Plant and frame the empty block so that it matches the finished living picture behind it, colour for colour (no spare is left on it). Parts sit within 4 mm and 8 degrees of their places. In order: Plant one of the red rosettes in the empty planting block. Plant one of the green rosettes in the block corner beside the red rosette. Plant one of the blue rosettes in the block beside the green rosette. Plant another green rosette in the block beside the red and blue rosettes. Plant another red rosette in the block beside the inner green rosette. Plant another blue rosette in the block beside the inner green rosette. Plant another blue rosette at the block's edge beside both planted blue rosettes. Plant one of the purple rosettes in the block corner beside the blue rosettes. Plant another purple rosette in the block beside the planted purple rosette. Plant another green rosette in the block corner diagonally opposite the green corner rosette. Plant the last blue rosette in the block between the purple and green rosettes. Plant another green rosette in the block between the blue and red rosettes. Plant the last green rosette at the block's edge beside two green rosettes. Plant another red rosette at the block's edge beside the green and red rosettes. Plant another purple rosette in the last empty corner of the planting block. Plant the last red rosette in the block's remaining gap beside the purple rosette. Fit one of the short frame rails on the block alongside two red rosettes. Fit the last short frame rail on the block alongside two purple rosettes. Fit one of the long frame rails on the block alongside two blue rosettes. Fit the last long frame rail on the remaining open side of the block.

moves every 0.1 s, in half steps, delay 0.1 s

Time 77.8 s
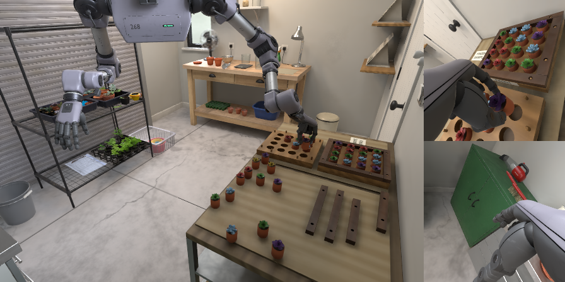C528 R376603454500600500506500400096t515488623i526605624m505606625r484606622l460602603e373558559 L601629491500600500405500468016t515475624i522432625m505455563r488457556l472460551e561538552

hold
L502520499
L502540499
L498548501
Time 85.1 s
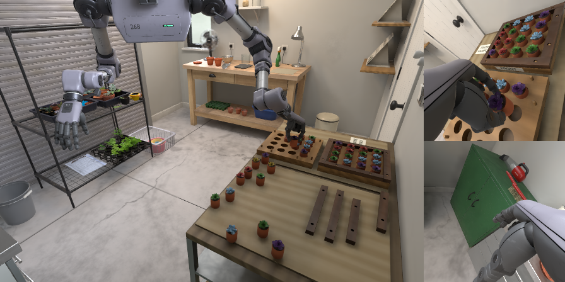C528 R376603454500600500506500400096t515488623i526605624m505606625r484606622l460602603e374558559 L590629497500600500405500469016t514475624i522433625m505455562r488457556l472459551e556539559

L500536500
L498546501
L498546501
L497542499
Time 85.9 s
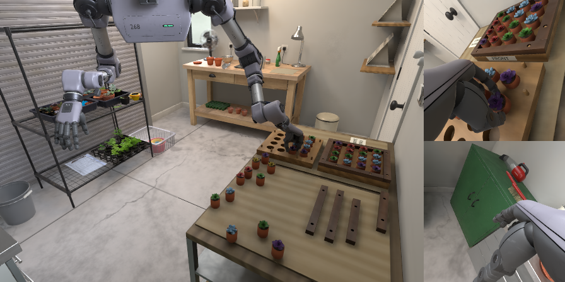C528 R375603454500600500506500400096t515488623i526605624m505606625r484606622l460602603e374558559 L590643497500600500405500469016t514475624i522433625m505455562r488457556l472459551e544551556

hold
L500500500t501494499i499506499
L500502500t500499500i500501500
Lt500501500i500499500
hold
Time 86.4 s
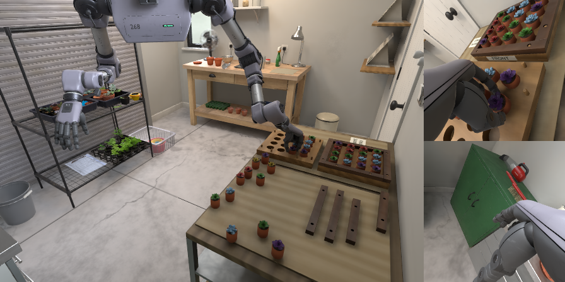C528 R376603454500600500506500400096t515488623i526605624m505606625r484606622l460602603e374558559 L590643497501600500405501469019t514477624i522431626m505455562r488457556l472459551e544552556

Lt500501500i500499500
Lt500501500i500499500
L500498500t500505500i500495500
L500476500t501505500i501494500m500501505r500502504l500502504
L499450498t501501500i500499500m500502507r500501505l501503505
L490436476500506500500t501502500i500498500m500501508r500500506l501502506
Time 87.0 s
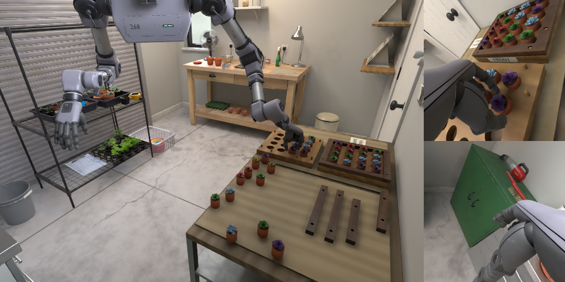C528 R375603454500600500506500400096t515488623i526605624m505606625r484606622l460602603e373558558 L590638497501600500405501469025t514481624i523426626m505456566r488459559l473461554e548547558

L477440445500512500500t500503500i500498500m500500506r500501506l500501505
L462466420501516502500m500500505l500500504
L455490406501518502500i500498500r500502504
L452504399500520500500
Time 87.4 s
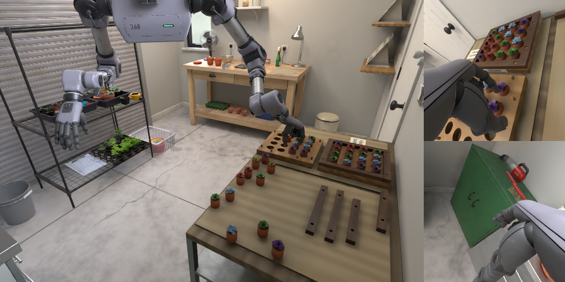C528 R376603454500600500506500400096t515488623i526605624m505606625r484606622l460602603e374558559 L582629481500600500402500480028t514484624i523424626m505457573r489460565l473462559e545553553

L454506400500520500500r500500501
L452506401500520500500
L452506401500520500500
L452506401498520501500
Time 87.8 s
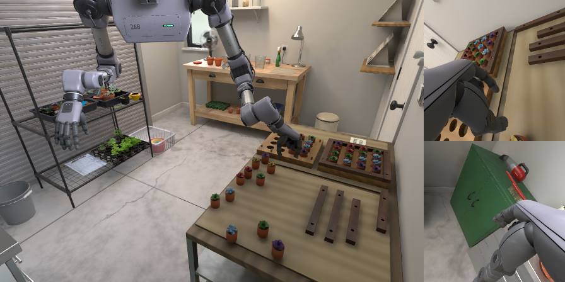C528 R375603454500600500506500400096t515488623i526605624m505606625r484606622l460602603e374558559 L572631460500600501400500495029t514484624i523424626m505457574r489460566l473462559e530567537

L453504398497520499500
L453504403499520498500
L453506403500520500500
L454506400498520501500
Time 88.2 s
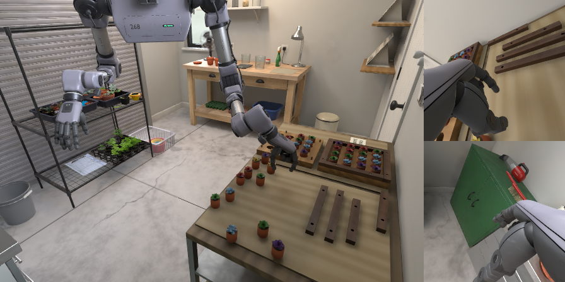C528 R375603454500600500506500400096t515488623i526605624m505606625r484606622l460602603e374558559 L561632437500600501401500511029t514484624i523424626m505457574r489460566l473462559e517574519

L455504402498520501500
L452504401500520500500
L452504401500520500500
L453504403498520501500
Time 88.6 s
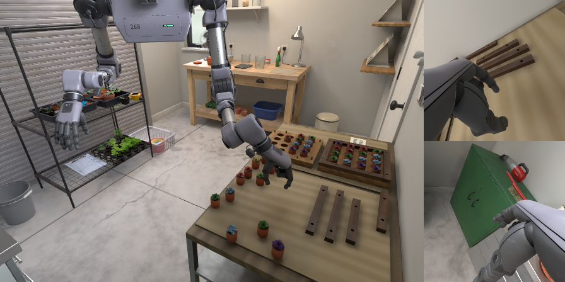C528 R375603454500600500506500400096t515488623i526605624m505606625r484606622l460602603e374558559 L551633415500600501403500526029t514484624i523424626m505457574r489460566l473462559e508574500

L454504404498520501500
L452504401498520501500
L454504404498518501500
L463504422500516500500
